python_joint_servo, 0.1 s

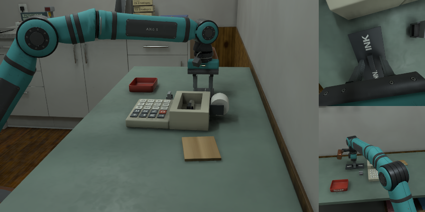R joints -22 31 66 0 83 -66, 897 337 24, 0 0 -100, -100 3 0, 43. Camera 902 -825 412, -14 92 -36, 99 13 -3
arm.servo_j([-0.383, 0.546, 1.144, 0.002, 1.447, -1.154])
arm.gripper.move(0.043)

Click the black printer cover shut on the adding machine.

arm.servo_j([-0.382, 0.545, 1.146, 0.001, 1.444, -1.154])
arm.gripper.move(0.005)
